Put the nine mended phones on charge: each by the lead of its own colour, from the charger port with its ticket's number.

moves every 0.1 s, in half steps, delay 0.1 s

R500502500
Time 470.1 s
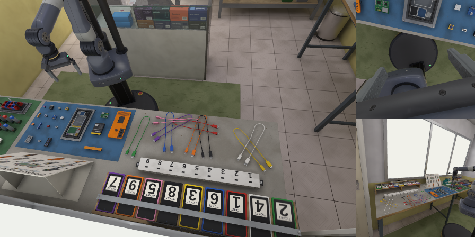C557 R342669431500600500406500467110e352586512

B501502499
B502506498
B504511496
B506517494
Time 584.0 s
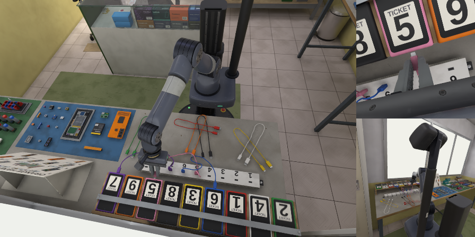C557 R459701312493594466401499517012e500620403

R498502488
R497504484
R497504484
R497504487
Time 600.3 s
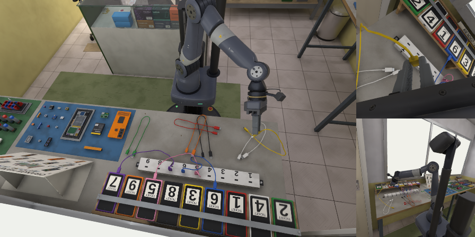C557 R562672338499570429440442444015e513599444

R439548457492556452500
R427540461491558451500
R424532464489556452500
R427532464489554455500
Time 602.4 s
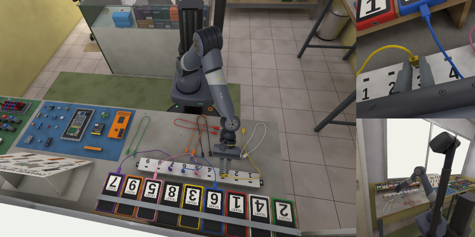C557 R532713312486564425401499516015e519615412

R498508501
R498510501
R498512501
R497518500
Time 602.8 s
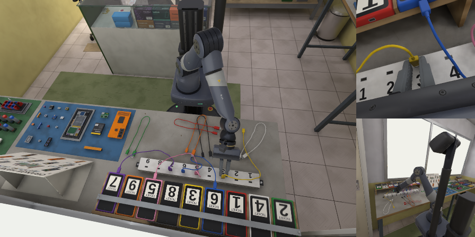C557 R533715312486564424401499517015e519616411

R497526500
R496528498
R496528498
R496524498
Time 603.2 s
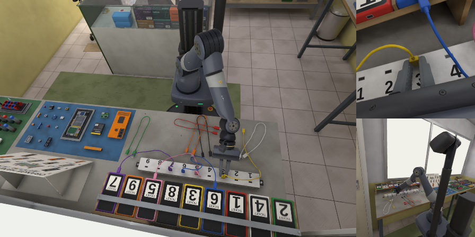C557 R533717312487563424401499516015e520617409

R496522498
hold
hold
R497512500
R498502501
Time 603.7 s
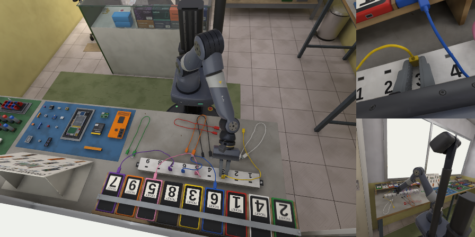C557 R533717312487563423401499516015e520617409

R498500501
R497498503
hold
hold
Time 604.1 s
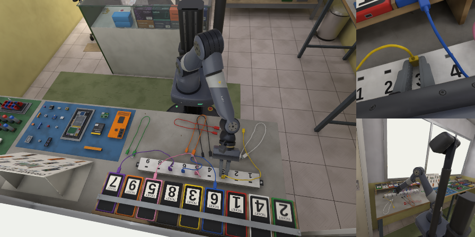C557 R532717312487564425401499516015e520617410

R497500503
R498500501500500500513
hold
hold
hold
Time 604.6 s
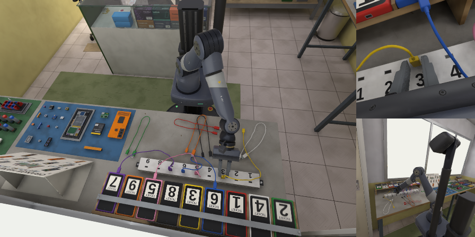C557 R532717312487565425401499516027e519616410

R498502504
R498498507
R500492513503500500500
R502484522507500499500
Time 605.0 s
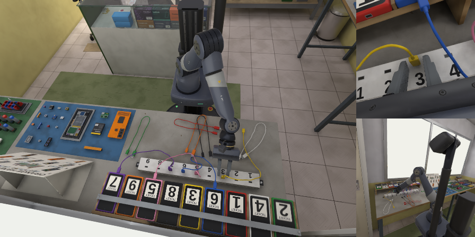C557 R532716313487565425401499516028e519616410

R504478530510500497500
R505470537515500496500
R506462542516500497500
R504456540519500498500
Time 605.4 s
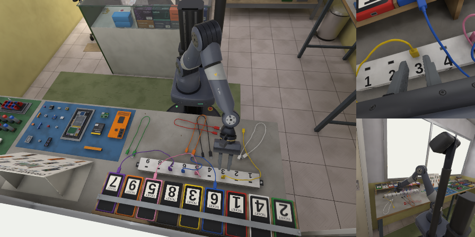C557 R534710319488571431401499516028e518612416

R504450536522500498500
R502444527526498497500
R503436523527496498500
R508442522528486503500
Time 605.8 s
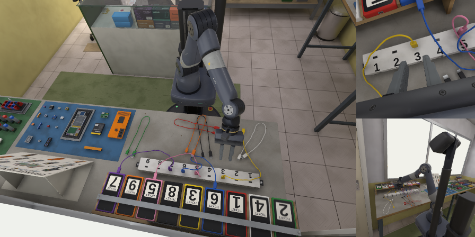C557 R534698326489582444401498516028e514606425

R513452525532472510500
R517470530531454519500
R522484533529438523500
R526494538526428523500
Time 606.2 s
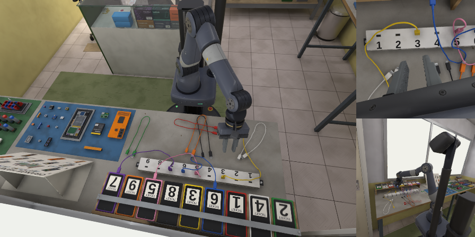C557 R538689332493592461402487488028e512604428

R527500540526422523500
R527502540525418521500
R527502540527416517503
R527502543526416513500
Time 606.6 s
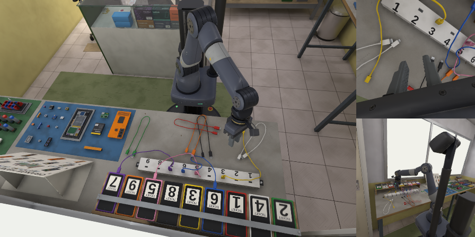C557 R544689340496597477428481433028e514605428

R527502543524412511500
R530502543523412507500
R531502544524412504500
R531502547524412498500
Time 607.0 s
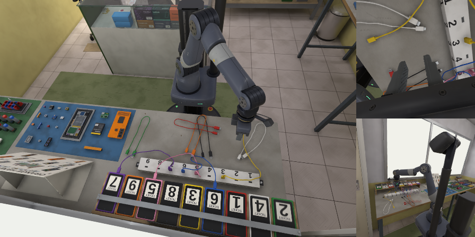C557 R551689349498600494486494401031e516606426

R532500549523410494500
R533502550522408489500
R536504551523410487500
R532512546520418484500
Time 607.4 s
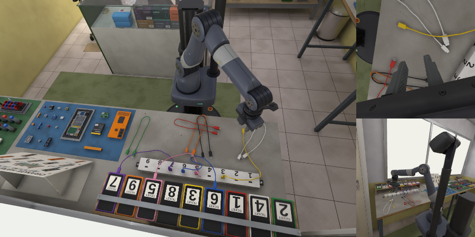C557 R559689359501599512551509415031e519607425

R527526543516424482500
R521548535514436483500
R517568527511448486500
R512586518509460485500
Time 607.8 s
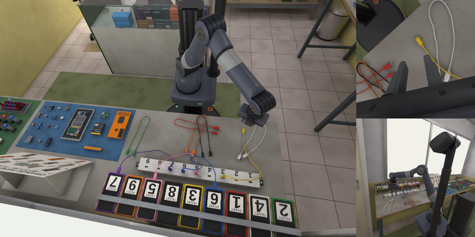C557 R564696368503597526588509453031e522609422

R508594516508466488500
R506590513507472489500
R506576511504478492500
R502554509502484493500
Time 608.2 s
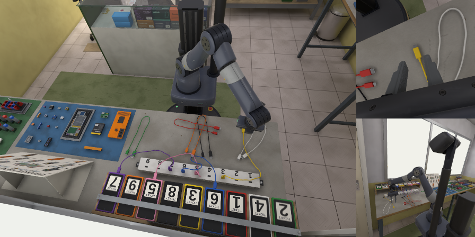C557 R567715371505594532597503477031e527615415

R502534506501490494500
R501516504500496497500
hold
hold
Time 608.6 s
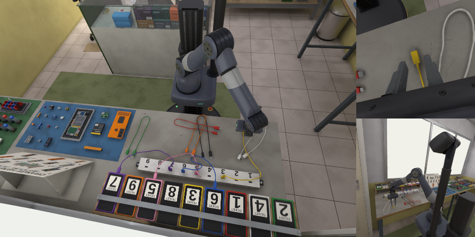C557 R567722372505594534599501483031e529618412

hold
R497504503500500500497
R498510504500502500495
R499516508500504500500
R500520510500504500500
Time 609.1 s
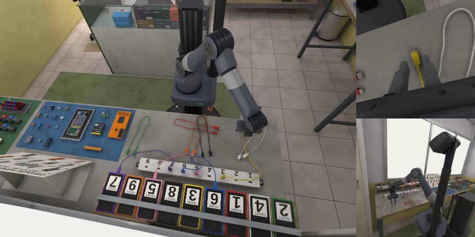C557 R567723372505594534598501482026e529618412

R500516510
R499510506
R500506503
hold
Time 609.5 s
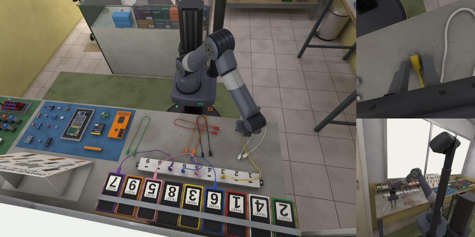C557 R568726374506594534598501481026e530619412

hold
R498500501500500500474
hold
hold
hold
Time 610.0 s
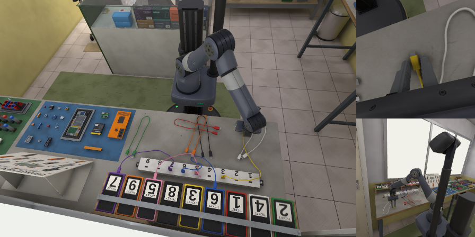C557 R568726374506594534598501481016e530619411

hold
hold
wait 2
R497492503
R497482503
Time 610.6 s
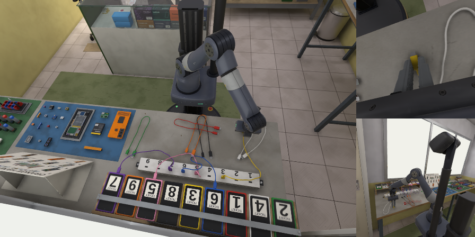C557 R568726374506594534598501481012e530619411

R496464498497508503500
R493444495497518505500
R487420490495534512500
R482402484491550518500
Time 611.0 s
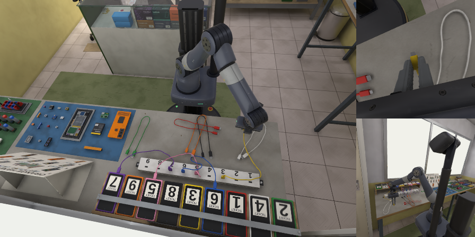C557 R567716373506595531596504471012e527615415

R478388479490564519500
R471386474489572522500
R461394465486580521500
R453414456485584520500
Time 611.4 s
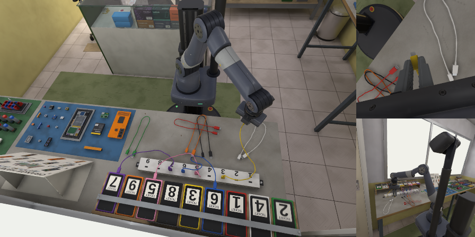C557 R562692367504598520569512429012e521608424

R440444443484586515500
R427470430485586513500
R414490420482588510500
R409502414482588507500
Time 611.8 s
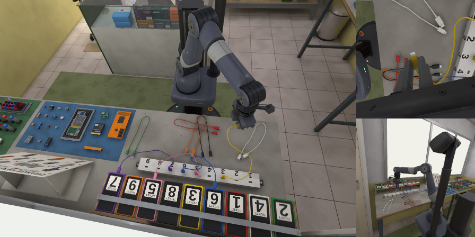C557 R548680354502600507511506401012e515605427

R407506411481590505500
R411508413480586501500
R409506414479586496500
R407506411479588494500
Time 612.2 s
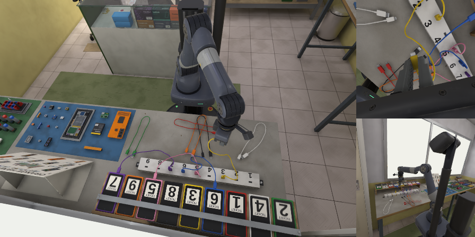C557 R528681334499600492447493415012e510607421

R408508413480588491500
R413510416478586489500
R425520427479580486500
R438534440480572485500
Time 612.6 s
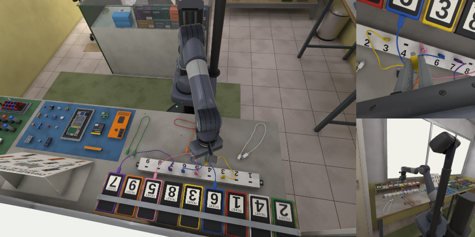C557 R509683316496597478406489466012e504611413

R456552456483560486500
R476564473484548487500
R488564489490534490500
R496556498492522494500
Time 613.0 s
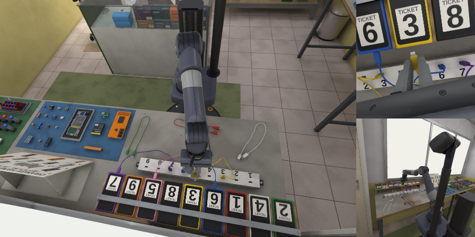C557 R501695307495595468400497509012e501615407

R498538501496512495500
R501520502499504498500
hold
R500504503
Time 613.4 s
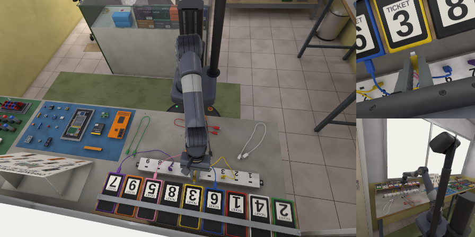C557 R501702307495594466401500517012e501616406

hold
hold
R499498496
R498498491
R499500493
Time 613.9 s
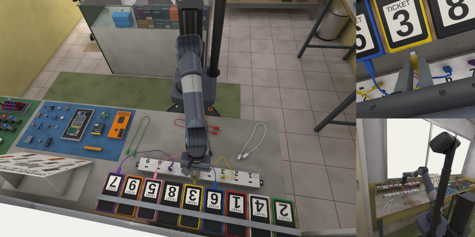C557 R501702306494594466401500516012e501617405

R498500494
R498500494
R495500491
R495502488
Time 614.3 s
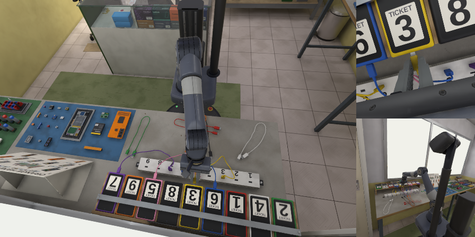C557 R500702304495594467401500516012e501618404

R496502485
R497504484
R496504485
hold
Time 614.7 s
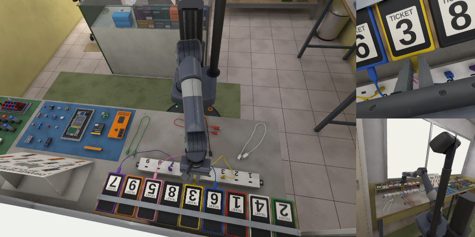C557 R500702303495595468401500517012e501620402

R496504485
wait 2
R496502493
R499502498496500501516
R498500501
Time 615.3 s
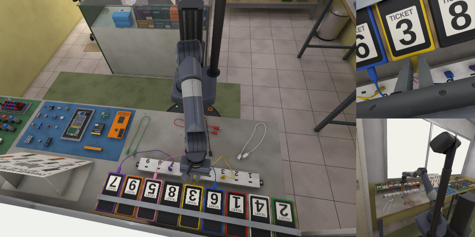C557 R500702303495595468401500517012e501620402

hold
hold
hold
R499490506
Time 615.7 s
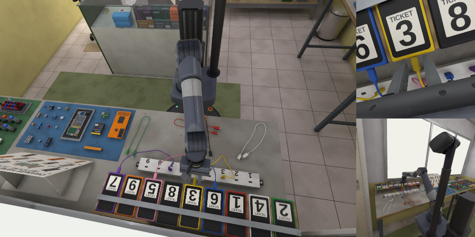C557 R500702302494594467401500517028e501619402

R502478512
R509464526500494503500
R519456539499486508500
R537454555501474517500
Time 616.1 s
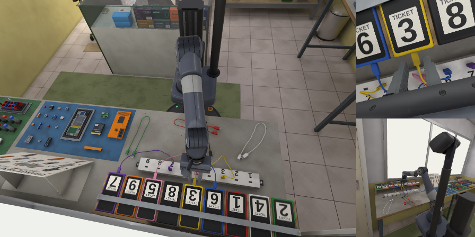C557 R501697305494594467401499515028e501616406

R557464570503460526500
R577478582505444537500
R588492586507434546503
R595498588511428548500
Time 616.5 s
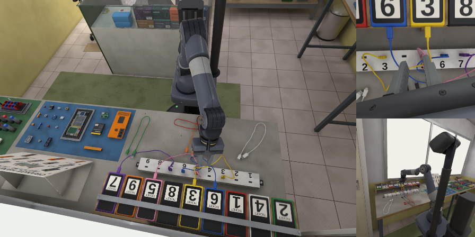C557 R513689319486593465403480486028e507608419

R597500586515428550500
R597502581519428552500
R597502568521430550500
R596502551523432551500
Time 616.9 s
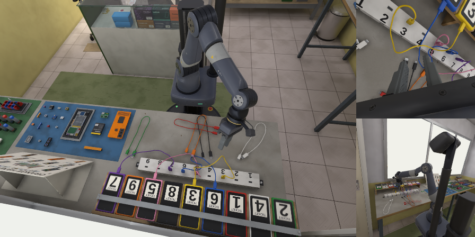C557 R534688337471588462438453437031e516604429

R597502537527434552500
R596504520530434553500
R593506509532438552500
R592514508533440550500
